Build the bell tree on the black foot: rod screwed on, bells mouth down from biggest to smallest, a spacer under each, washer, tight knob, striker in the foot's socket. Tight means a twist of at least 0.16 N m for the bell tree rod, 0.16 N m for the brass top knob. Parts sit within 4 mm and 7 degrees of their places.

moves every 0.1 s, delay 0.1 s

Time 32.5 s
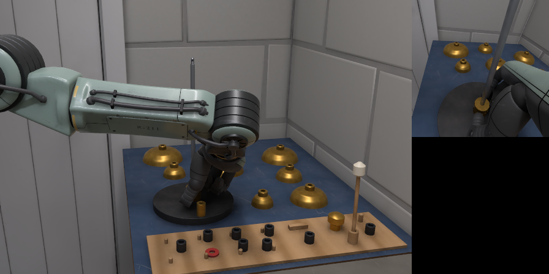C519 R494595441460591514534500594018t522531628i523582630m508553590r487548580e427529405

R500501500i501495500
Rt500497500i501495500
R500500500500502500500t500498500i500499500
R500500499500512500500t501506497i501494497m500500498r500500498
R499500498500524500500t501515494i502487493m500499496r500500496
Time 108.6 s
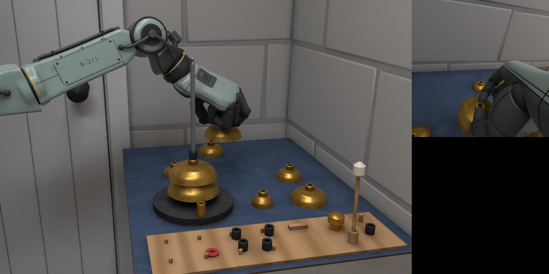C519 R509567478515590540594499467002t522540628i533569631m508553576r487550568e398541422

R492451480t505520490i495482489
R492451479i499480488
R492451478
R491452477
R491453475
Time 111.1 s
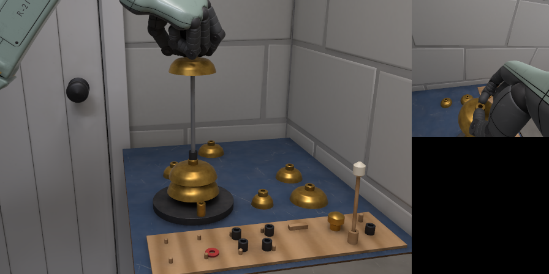C519 R495530440520588544594495466004t523539629i524570632m508554576r487552567e393544411

R500505501
R498502501
R498502500
R498501498
R500499498
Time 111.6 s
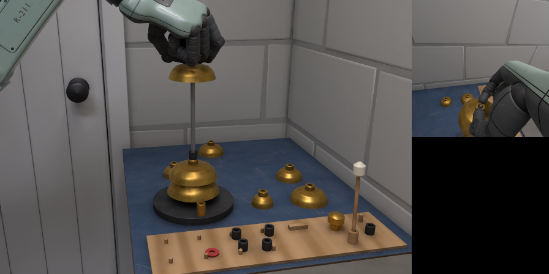C519 R495532440521587544594495466004t523539629i524570632m508554576r487552567e391544411

R501499498
R502499499
R502500501
R500501501
R499503500
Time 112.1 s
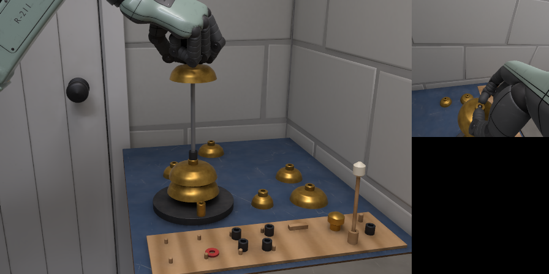C519 R495532440521587544594495466004t523539629i524570632m508554576r487552567e391544411

hold
hold
hold
R499512500
R500525500
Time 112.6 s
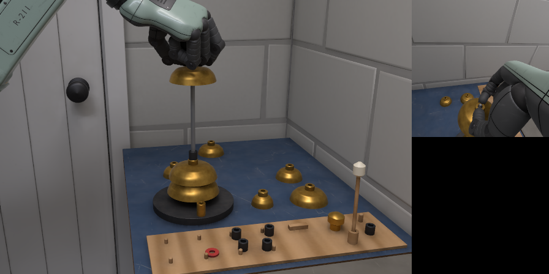C519 R495533440521587544594495466004t523539629i524570632m508554576r487552567e389545410

R500536500
R499542500
R499546500
R500546500
R500543500
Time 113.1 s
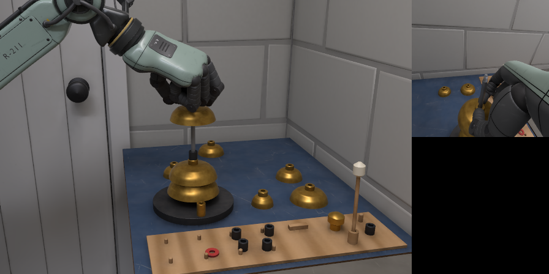C519 R495556440520588544594495466004t523539629i524570632m508554576r487552567e376546408

R499537500
R499526500
R499516500
R500506500
R500501500
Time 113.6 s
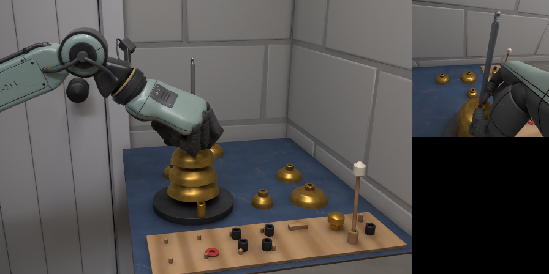C519 R495572440520587544594495466004t523539629i524570632m508554576r487552567e371546407

hold
hold
Rt501511495i502489494
R500499499t500499500i500499500
Ri500501500
R500498499t500499500
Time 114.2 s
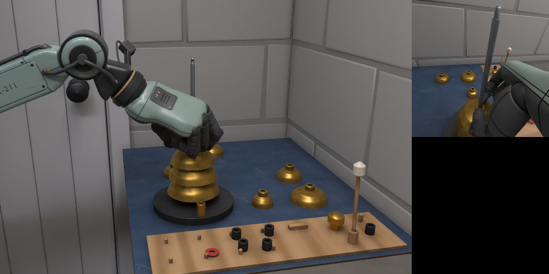C519 R495571440521587544594495466006t523537630i524570632m508554576r487552567e371546407

R499498497500499501500i500501500
R497497493t500499500i500501500
R495495487501500503500t500495500i499505500m500500501r500500501
R494495481502501504500t500494499i499509499m500499506r500498505
R497497473501502503500t499496499i499507499m500498509r500498506
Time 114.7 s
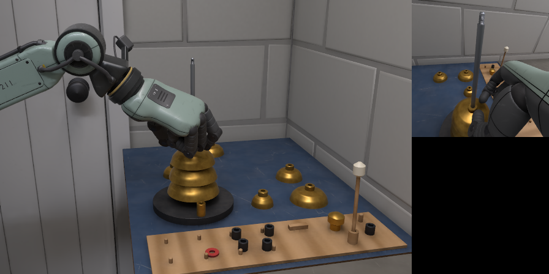C519 R493569434517587545594499466013t523533629i523576632m508553578r487551569e371546407

R501501466499503502500t499500500i500503499m500499509r500499506
R508507461498505501500m500500507r500499506
R514513459498507500500r500499506
R518518460498508501500r500499504
R520520461498508501500m500500501
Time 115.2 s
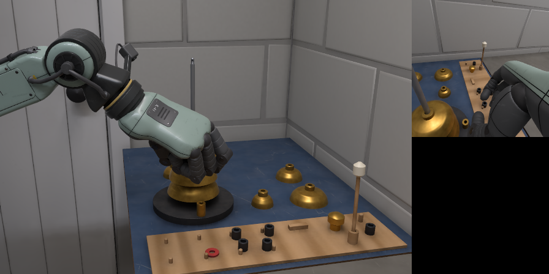C519 R498574413520589542590501457014t522533629i523579631m508552589r487549579e375546407

R522522464497508501500
R523523468497508501500r500500501
R522523475498507500500
R519522484498506500500
R515519494498505500500
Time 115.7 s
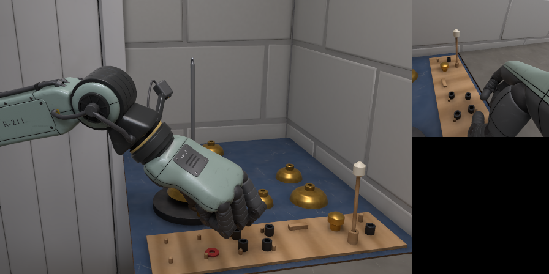C519 R510587397523590537584501445014t522533629i523579631m508552589r487549580e385545404

R511514500
R506507502
hold
R500500501
hold
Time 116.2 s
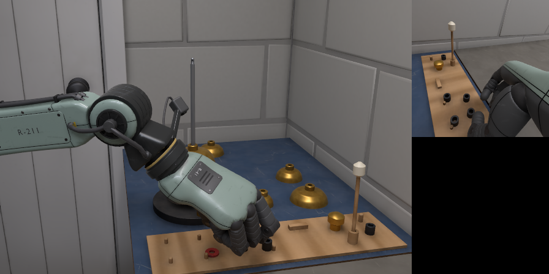C519 R513591397524591535583500444014t522533629i523579631m508552589r487549580e387545404

R501501501t500501500i500499500
R504506506t500502499i500498499r500500499
R507511510i500499500r500499500
R506514508t500501500
R503514505
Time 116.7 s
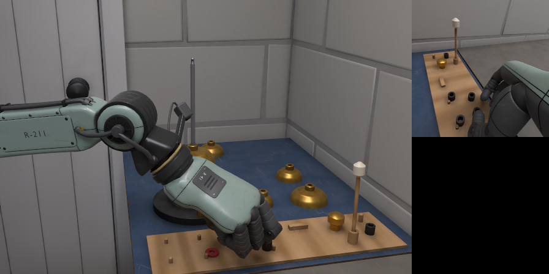C519 R516595400524591535583500444011t522535628i523578630m508552589r487548580e389545405

R500512502
R499509500r500501500
R500505500
hold
R500500500
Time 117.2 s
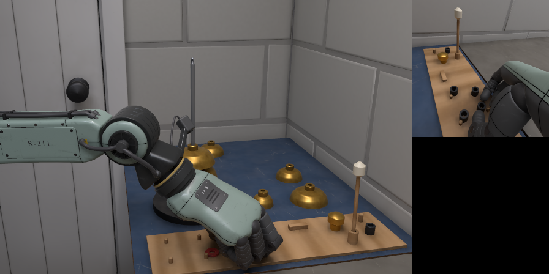C519 R516599401524591535583500444011t522535629i523578631m508552589r487549580e389545405

hold
Rt500501500i500498500
Rt500504500i501495500
hold
Rt500503500i501495500
Rt500502500i500495500
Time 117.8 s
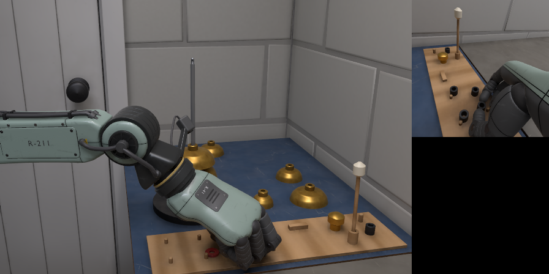C519 R516599401524591535582500443005t523539629i524573631m508552589r487549580e389545405

Ri500495500
Rt500499499i500499499
Rt500503497i501497497m500500498r500500497
Rt501507496i502494496m500500496r500500496
hold
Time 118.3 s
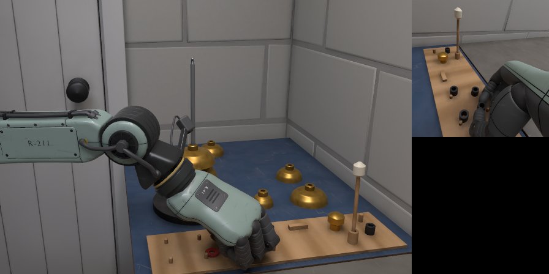C519 R516599401524591535582500443003t522539628i525570630m508552587r487549577e389545405

Rt501508497i501492497m500500496r500500497
R500496500t501507498m500500496r500500497
R500491500m500500496r500500497
R500485500t501508497m500500496r500500497
R499479501m500500496r500501497
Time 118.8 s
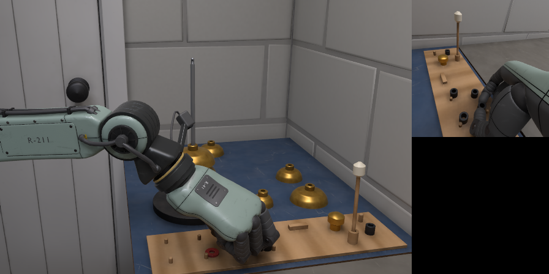C519 R516595401524590535582500443002t522540628i525569630m508552580r487549573e389545405

R497470504
R495463508500499500500i501492496m500501497r500501497
R493458513500498500500
R490455517500497501500
R488455519500497501500m500501499r500502498
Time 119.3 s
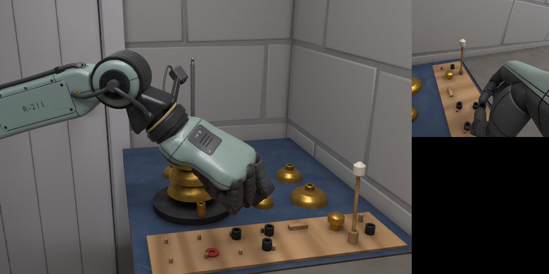C519 R512575406524591535584500445002t522540628i524569630m508553576r487550569e388545406

R488455521500497500500
R487456522500496500500
R487456522500496501500
R487456523501496501500
R487456524501496501500
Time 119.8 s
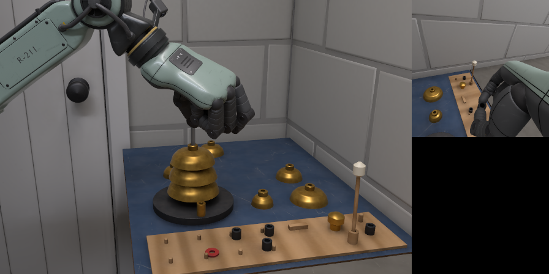C519 R504550418522591536587499450003t522540628i524569630m508554576r487552567e390544407

R487457524500496501500
R488458525500496501500
R488461526501496501500
R489465527501496500500
R492474526500496500500
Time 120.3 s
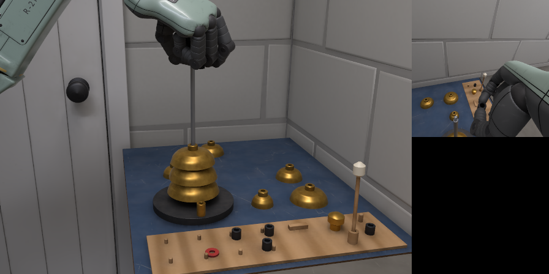C519 R497528432520590538589499455003t522540628i524569630m508554576r487552567e400542412

R494485523500497501500
R496496517
R498505511t503508498
R499508506500499500500
R500508502
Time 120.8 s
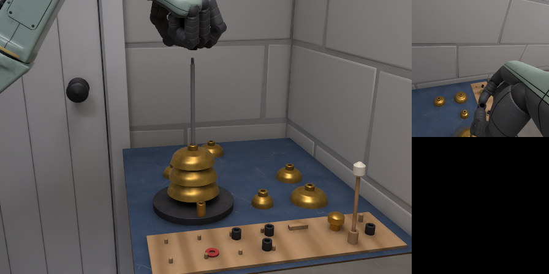C519 R495526440518591538591500458003t523540628i524569630m508554576r487552567e401541414

R500505500501499500500
hold
R500500500500500500500
hold
hold
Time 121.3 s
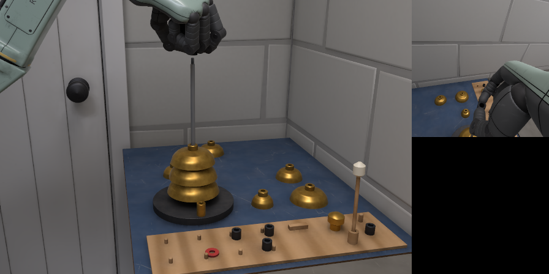C519 R495528440518591539591500459003t523540628i524569630m508554576r487552567e400542414

R500504500
R499509500
R500510501
R501509501
R500505501
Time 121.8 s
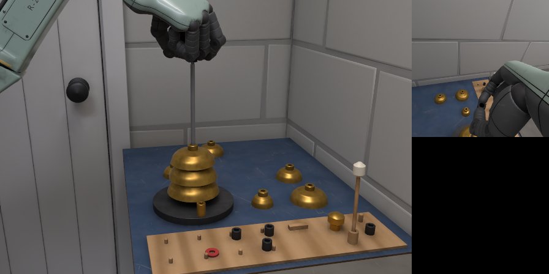C519 R495532441518591539591500459003t523540628i524569630m508554576r487552567e397543413

R498502501
R498501500
R498500498
R500500497
R502500498
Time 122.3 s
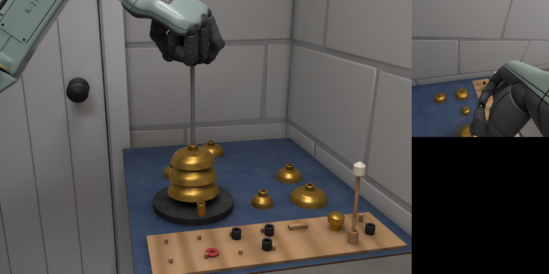C519 R495532440518591539591500459003t523540628i524569630m508554576r487552567e396543413

R502500500
R502501502
R501502501
R499503500
hold
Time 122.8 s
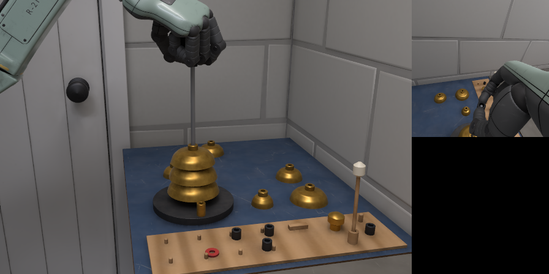C519 R495533440518591539591500458003t523540629i524569630m508554576r487552567e396543413

hold
hold
R500511500
R500524500
R499535500
R500540500
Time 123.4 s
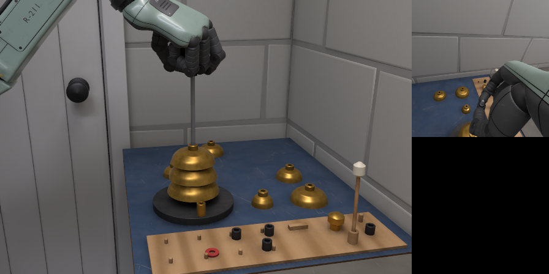C519 R495540440517591539591500459003t523540629i524569630m508554576r487552567e389545412

R500544500
R500544500
R500540500
R499533499
R499524499
